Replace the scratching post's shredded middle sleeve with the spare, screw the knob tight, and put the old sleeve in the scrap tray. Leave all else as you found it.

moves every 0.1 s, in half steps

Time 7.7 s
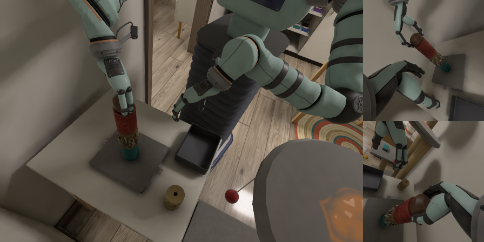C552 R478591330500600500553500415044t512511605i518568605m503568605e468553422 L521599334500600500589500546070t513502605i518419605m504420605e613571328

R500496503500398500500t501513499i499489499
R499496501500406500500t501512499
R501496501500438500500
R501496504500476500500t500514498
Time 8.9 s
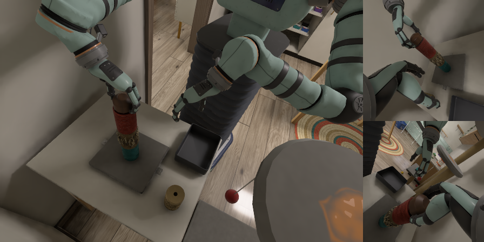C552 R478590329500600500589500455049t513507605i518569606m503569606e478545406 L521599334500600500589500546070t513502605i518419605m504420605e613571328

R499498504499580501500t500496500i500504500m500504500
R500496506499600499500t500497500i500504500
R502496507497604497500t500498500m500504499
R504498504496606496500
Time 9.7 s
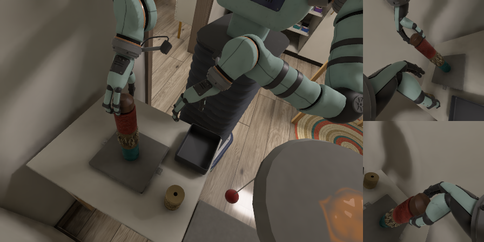C552 R478591330501600498453499412057t513505605i518574606m503574605e467555424 L521599334500600500589500546070t513502605i518419605m504420605e613571328

R503496500501604499500
R501496501501606499500
R501496501503606500500
R503496503504604501500
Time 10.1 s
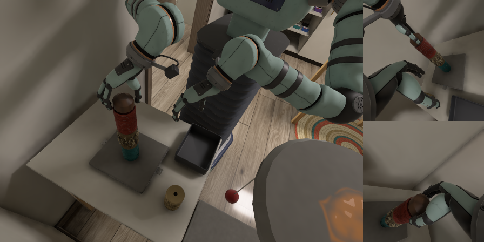C552 R478591330502600497407501463055t513505605i518573606m503573605e479557412 L521599334500600500589500546070t513502605i518419605m504420605e613571328

R503496503504604501500
R501496501504600501500
R503498503504594501500
R506500506504572501500
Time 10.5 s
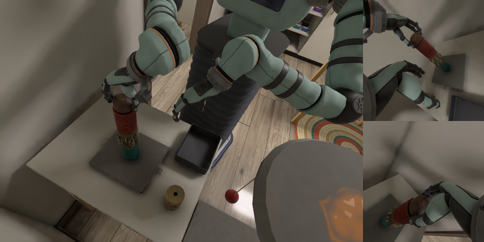C552 R478590329501600498407501537055t513505605i518573606m503573605e499551396 L521599334500600500589500546070t513502605i518419605m504420605e613571328

R506498508504534501500
hold
hold
R502498507
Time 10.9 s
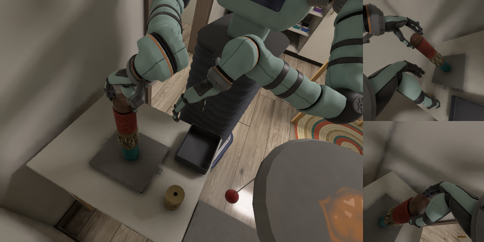C552 R478590329500600500414500550055t513505605i518573606m503573605e504546392 L521599334500600500589500546070t513502605i518419605m504420605e613571328

hold
hold
R503496506
hold
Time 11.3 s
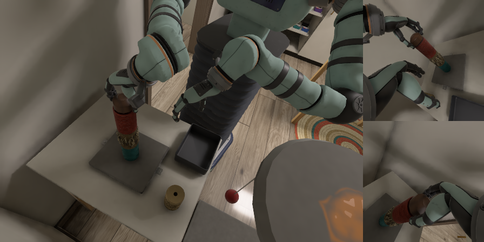C552 R478591329500600500414500550055t513505605i518573606m503573605e504546393 L521599334500600500589500546070t513502605i518419605m504420605e613571328

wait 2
Rt500504500i499497500m500495500
R500498506500498500500
R500496506500496500500t500504500i500497500m500495500
R502496507500494500500t500504500i500497500m500496500
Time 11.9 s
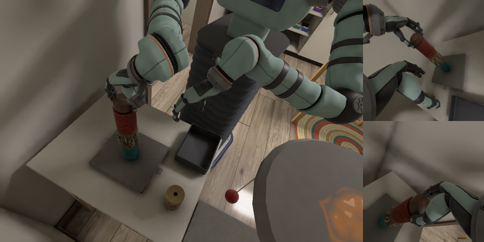C552 R478591329500600500413500549049t513508605i518571606m503569605e503547393 L521599334500600500589500546070t513502605i518419605m504420605e613571328

R502496507500486500500t500501500i500501500m500499500e482514513
R501496504500472500500t501514498i500492499m500496499
R500496503499442499500t502528494i499482497m500491498
R499496504499414499500t502537489i499475495m501487497
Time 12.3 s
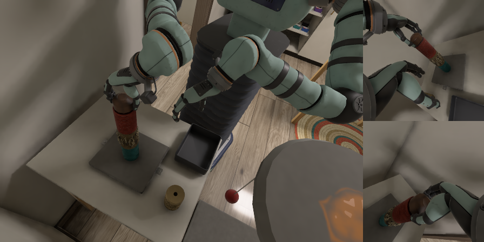C552 R478591329500600500403500526045t513511604i518569605m503568605e497553398 L522599334500600500589500546070t513502605i518419605m504420605e613571328

R500496506500402500500t502534490i499478496
R500496506500398500500t501532491m501486497
R500496506500398500500t500527494i500482497m501488498
R500498506499396499500t499520496i500486498m501491498
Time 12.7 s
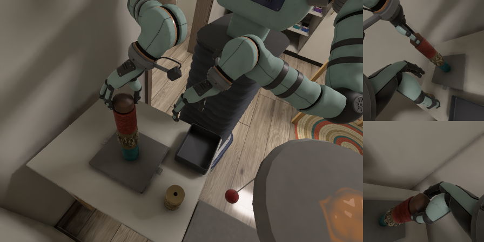C552 R478591330499600500412500452044t514512605i518569605m503568605e479558413 L521599334500600500589500546070t513502605i518419605m504420605e613571328

R501498504500398497500t499514498i500490499m501493499
R501496504500398500500t499510499i499492499m500494499
R501496504499398499500t499506499i499494499m500494499
R500498503500398497500i499494500
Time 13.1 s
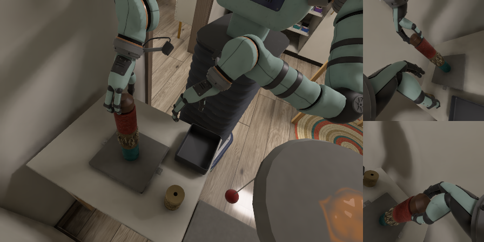C552 R478591330499600501471500404046t512512604i518571605m503570605e468555424 L521599334500600500589500546070t513502605i518419605m504420605e613571328

R500496503500398497500t501510499i500490500m501491499
R500496503499398499500t501516498i500486499m501489498
R500496503499398499500t502524495i500481497m501486497
R500496503500398497500i499482497
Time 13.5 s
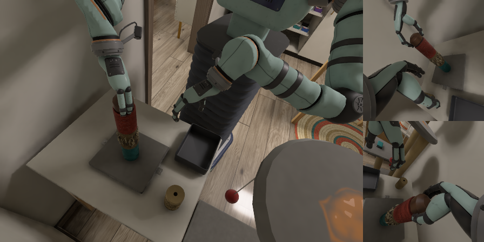C552 R478591330499600501537501407045t512512604i518570605m503569605e468553422 L521599334500600500589500546070t513502605i518419605m504420605e613571328

R501496501500398497500t503523495i499483497
R501496501499406499500t503521496i499485498m501488498
R503496503500442500500t502519497i499487499m501490498
R504496504500480500500t501516498i499489499m501492499
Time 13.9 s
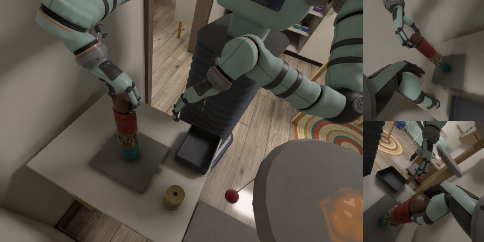C552 R478591330500600500590500457044t512511604i518568605m503568605e478545406 L521599334500600500589500546070t513502605i518419605m504420605e613571328

Rt501515498i499492499m501493499
R501496504499500501500t501513498i499494499m501494499
Rt502512499i500495500
hold
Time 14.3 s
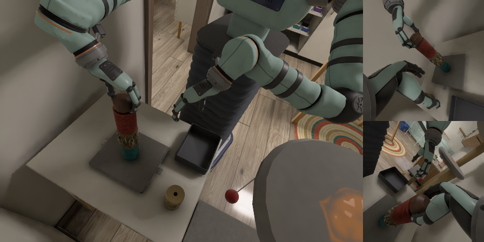C552 R478591330500600500591500458045t512510604i518568605m503568606e479544406 L521599334500600500589500546070t513502605i518419605m504420605e613571328

Rt501511499m501495499
R501496504500502500500t500504500i500498500m500498500
R501496504500504500500t499500500i499501500m500501500
R501498504500504500500t500499500i499502500m500502500
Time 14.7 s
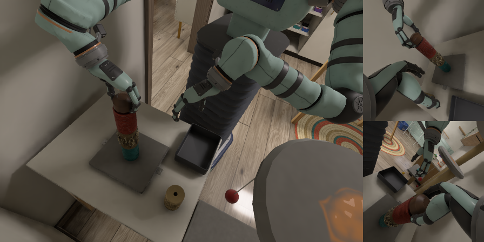C552 R478590330500600500590500457048t512509605i518569606m503569606e478545406 L521599334500600500589500546070t513502605i518419605m504420605e613571328

R501498504500512500500t500498500i499502500m500502500
R500498503500548500500t500498500i500503500m500502500
R500496503499586499500t500496500i500504500m500504500
R502496507497602497500
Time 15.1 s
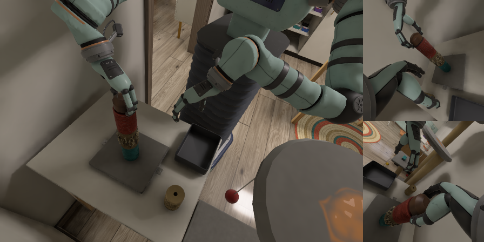C552 R478591330499600500562501422054t512506605i517573606m503572606e471550416 L521599334500600500589500546070t513502605i518419605m504420605e613571328

R502498507497604497500i500501500
R504498504497604497500t500499500e478512543
R504496501497604497500
R503496500497604497500
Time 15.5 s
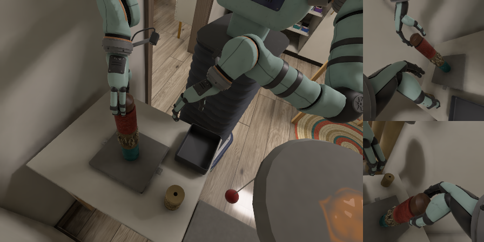C552 R478591330501600499498499400057t512505605i517574606m503574606e465553426 L521599334500600500589500546070t513502605i518419605m504420605e613571328

R503498500499606499500
R503496500499606499500
R501496501500606500500t501501500
R501496501503606500500
